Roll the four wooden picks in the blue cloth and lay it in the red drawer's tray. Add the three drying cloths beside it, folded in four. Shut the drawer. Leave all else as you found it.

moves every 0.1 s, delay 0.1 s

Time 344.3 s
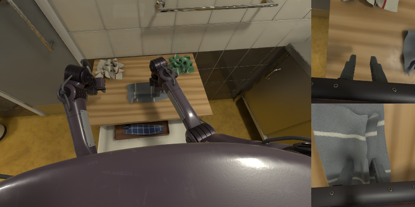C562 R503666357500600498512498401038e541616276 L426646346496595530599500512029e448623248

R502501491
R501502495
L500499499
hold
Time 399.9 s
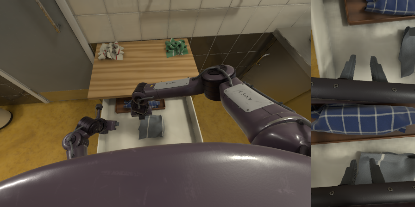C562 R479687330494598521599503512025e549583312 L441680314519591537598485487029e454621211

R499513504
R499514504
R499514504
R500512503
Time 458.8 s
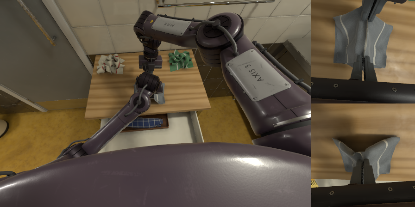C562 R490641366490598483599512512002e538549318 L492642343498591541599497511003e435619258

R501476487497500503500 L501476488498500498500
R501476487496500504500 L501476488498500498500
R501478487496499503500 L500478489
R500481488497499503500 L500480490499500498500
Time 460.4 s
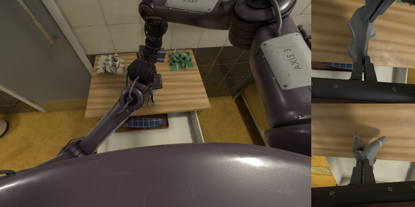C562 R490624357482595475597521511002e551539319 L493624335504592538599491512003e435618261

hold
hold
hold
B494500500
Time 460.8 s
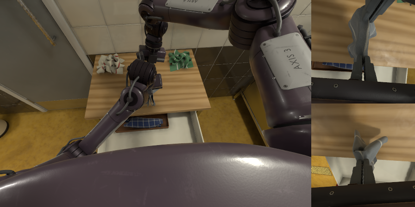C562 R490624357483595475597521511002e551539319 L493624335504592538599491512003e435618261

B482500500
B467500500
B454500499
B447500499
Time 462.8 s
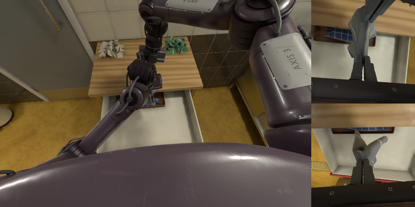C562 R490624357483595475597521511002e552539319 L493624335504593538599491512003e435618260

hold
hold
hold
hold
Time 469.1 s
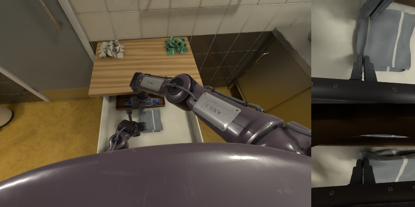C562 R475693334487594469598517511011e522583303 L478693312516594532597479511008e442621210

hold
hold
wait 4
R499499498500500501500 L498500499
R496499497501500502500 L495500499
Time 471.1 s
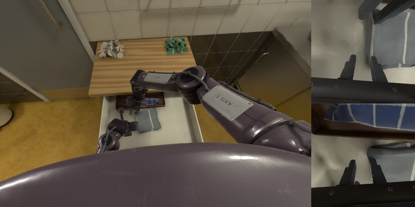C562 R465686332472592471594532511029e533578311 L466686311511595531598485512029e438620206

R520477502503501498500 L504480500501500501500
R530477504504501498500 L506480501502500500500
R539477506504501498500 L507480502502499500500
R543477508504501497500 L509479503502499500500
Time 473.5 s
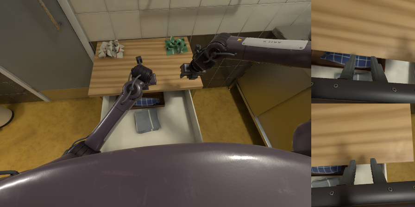C562 R540643374484590540598512512029e603548303 L486647365497589545599495515029e443616266

R502497521505501499500e492502508 L507498530
R500498513503501499500 L505498521501500500500
R499497506502500500500 L502499510
R500498501 L500498502
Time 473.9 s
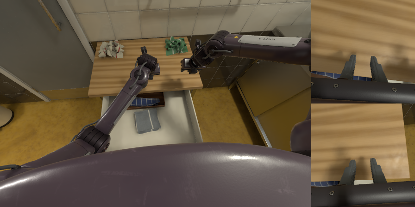C562 R541643383485588545599511512029e601549304 L490647377496589546599496516029e448612273

hold
hold
hold
hold
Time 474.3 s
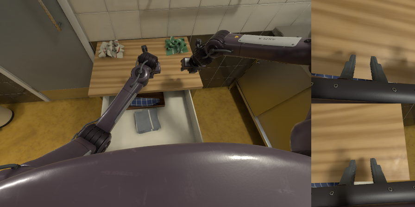C562 R541643383485588546599511512029e601549305 L490647377496588547599495516029e448612273

R498499499 L498500499
R497499499 L498500499
hold
hold
hold
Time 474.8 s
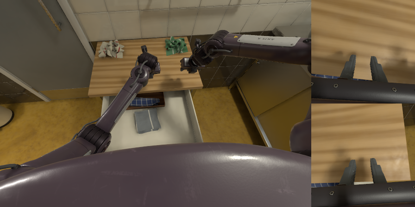C562 R541643383485588546599511512029e601549305 L490647377496588547599495516029e448612273

B501499500
R499499499 B507496500
L499499499 B515490500
B523484499
B531479499
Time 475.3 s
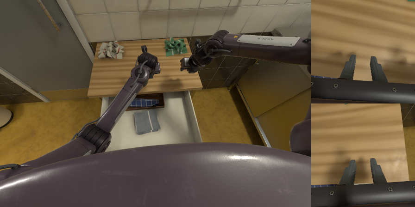C561 R541642384485588546599511512029e603549308 L490647378497588547599495516029e450612276

B537476499
B541473499
B543472499
B543472500
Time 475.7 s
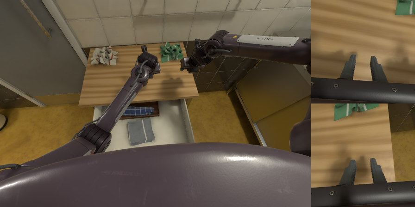C562 R541643384485588546599511512029e602549308 L490647378496588547599495516029e449612276

B542472500
L498499498 B539474499
B534478499
B527482499
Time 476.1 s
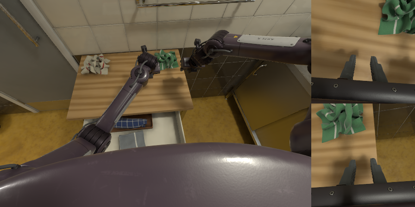C562 R541643383485588545599511512029e601549306 L489647377496588546599496516029e448612274

B520487500
B511493500
hold
hold
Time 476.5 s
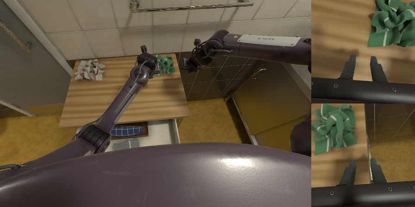C562 R540643382485588545599511512029e600549303 L489647377496588546599496516029e447612271

hold
hold
hold
hold
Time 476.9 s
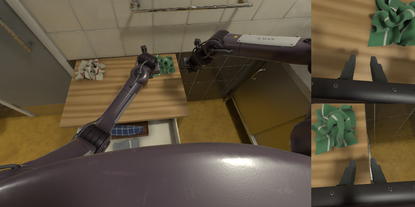C562 R541643384485588546599511512029e601549305 L489647378496588547599495516029e448612273

hold
hold
hold
hold
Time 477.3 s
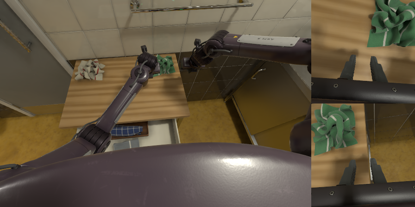C562 R541643383485588546599511512029e601549305 L489647377496588547599495516029e448612273

L500502502
L502505505
L503508508499499500500
L504511511
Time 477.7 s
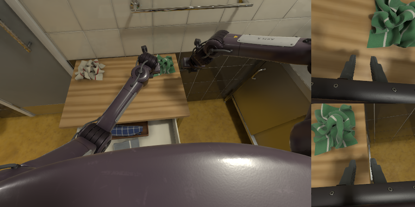C562 R541643383485588546599511512029e601549305 L490649379496589546599496516029e450610275

L504513514499499499500
L505514515499499499500
L505515515
L504515513499499499500
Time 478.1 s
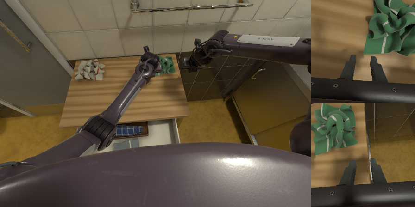C562 R541643383485588546599511512029e601549305 L492655386496590544598495518029e455605280

L503516509
L502515506
L500512504
L500508502e502489510
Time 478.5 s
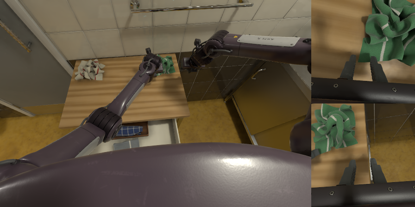C562 R541643383485588546599511512029e601549305 L494663391496590543598495519029e459600285

hold
L498500499
L499499498
hold
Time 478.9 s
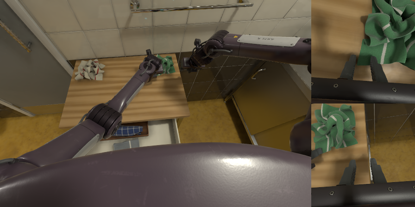C562 R541643383485588546599511512029e601549305 L494665392496590543598495519029e459599286

hold
hold
hold
L499498498
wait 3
L498499499
L498501499
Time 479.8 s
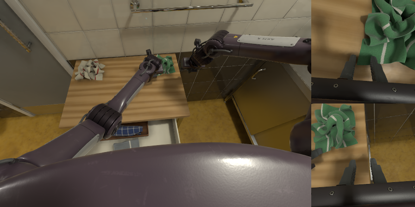C562 R541643383485588546599511512029e601549305 L494665392496590543598495519029e458599286

L499502500
L499502500
L499503500
hold
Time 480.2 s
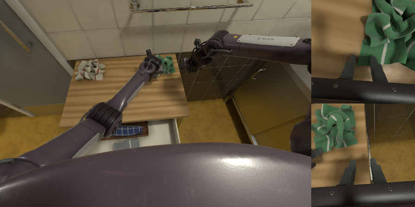C562 R541643384485588546599511512029e601549305 L494665392496590544598495519030e459598287

hold
L499503500500501500493
L499502499
hold
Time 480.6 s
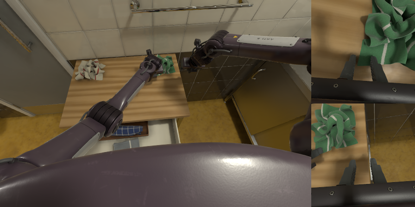C562 R541643384485588546599511512029e601549306 L494665393496590543598496518030e460597288

hold
L498502499501500499493
L498502498500500500493
L498502498500500500493
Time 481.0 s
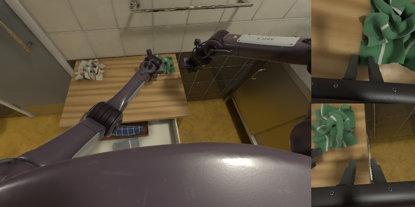C562 R541643383485588546599511512029e601549305 L494665393497590544598495518016e459598287

L498502498500500500494
L497503498500500500495
hold
L497503497499499500497
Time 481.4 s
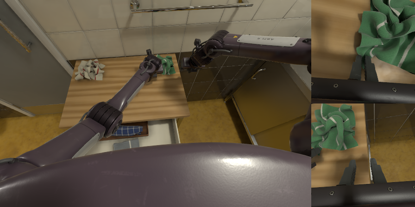C562 R541643383485588546599511512029e601549305 L494665393497590544598494518006e459598287

hold
hold
L497503498500500501500
L497503497500500501497
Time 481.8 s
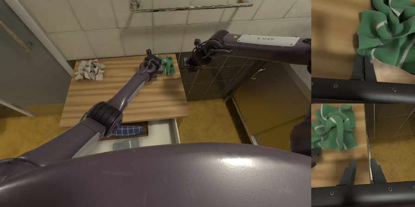C562 R541643383485588546599511512029e601549305 L494665393497590544598494519002e459598287

hold
hold
L497504497499500500504
hold
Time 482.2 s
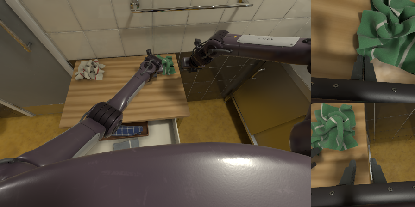C562 R541643383485588546599511512029e601549305 L494665393497590544598495518002e459598287

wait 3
L497503497
hold
hold
R498502502500499499500
R497505505 L496502497
R495508509500498498500 L495501496
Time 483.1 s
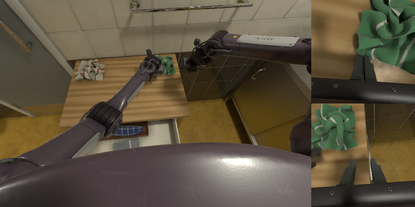C562 R540644384485588545599510513029e599550306 L494665393497590544598495518002e459598287

R494510511500497497500 L494500496
R492512513500497497500 L494499496
R492512513500497497500 L494498495
R492513512500497497500 L494496496
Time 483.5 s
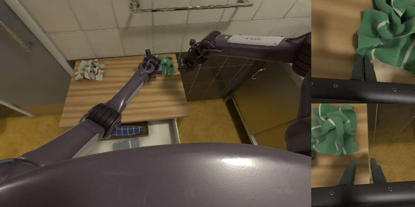C562 R538649390486589545598507517029e592552310 L493665392496590544598495519002e457600285

R492513512500497497500 L493496496
R491513511500496497500 L493496496
R490512510500496498500 L493497496
R490511509500497499500 L493497496
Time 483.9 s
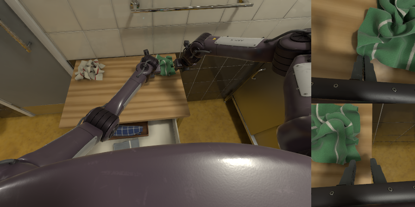C562 R534655396488589543597502522029e583556314 L490664390496590544598495518002e455602283

R491509507500498499500 L494497496
R493506504500498499500 L495498497
R495504502500498499500 L496498498
R497502501
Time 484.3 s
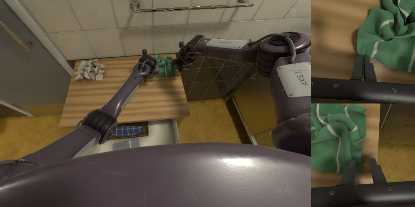C562 R531659399488590542597501526029e578559316 L488663389496590543598495519002e454604282

hold
hold
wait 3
R500498498
L499499498
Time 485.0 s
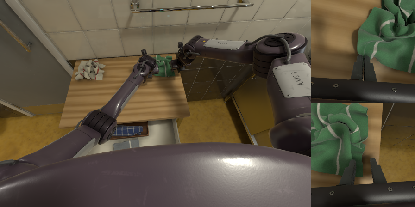C562 R530660399488590542596501526029e577559316 L488663390496590543598495519002e454604282

hold
hold
hold
R501500496500502500500e497501501
R502501494500505501500e498500501
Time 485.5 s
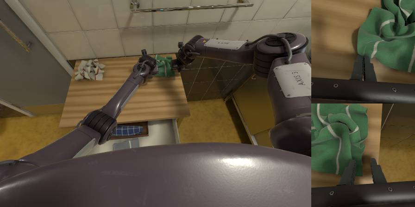C562 R530660399488590542597501526029e578559316 L488663389496590543598495519002e454604282

R503502492500507501500
R503503490500508501500
R502505490500507500500
R502506493500505500500
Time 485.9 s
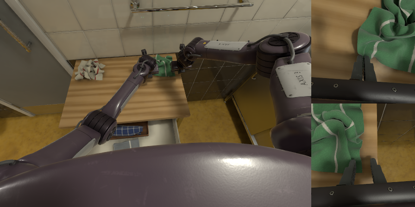C562 R532661396491590543599503515029e579559315 L488663389496590543598495519002e454604282

R500507495
R499506497
hold
hold
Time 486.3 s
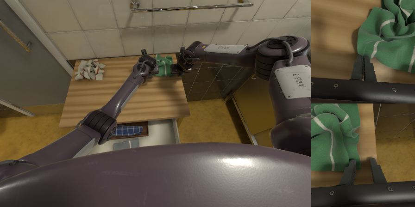C562 R532664394492590544599503512029e579561315 L488663389496590543598495519002e454604282

hold
R500499499
R500500499
R499501500
R499501500
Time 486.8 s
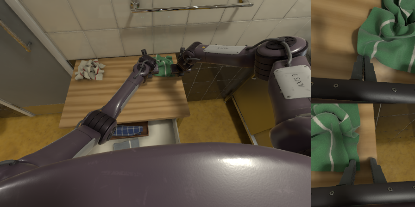C562 R532665395492590544599503513029e579561315 L488663389496590543598495519002e454604282

hold
hold
R498499499
R496497498
R495498498
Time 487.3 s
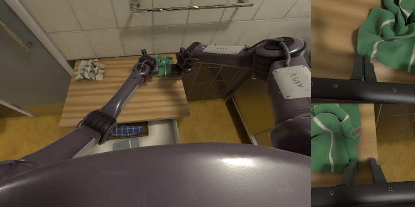C562 R531665395492590544599503513029e578561315 L488663389496590543598495519002e454604282

R495499499
R496499498
hold
hold
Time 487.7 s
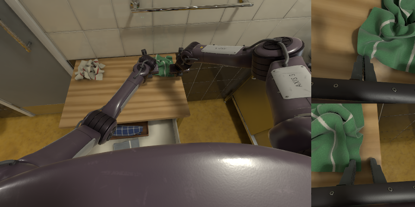C562 R530665394492590544599503512029e578562315 L488663389496590543598495519002e454604282

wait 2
R499500500
R499501500
R499502500
hold
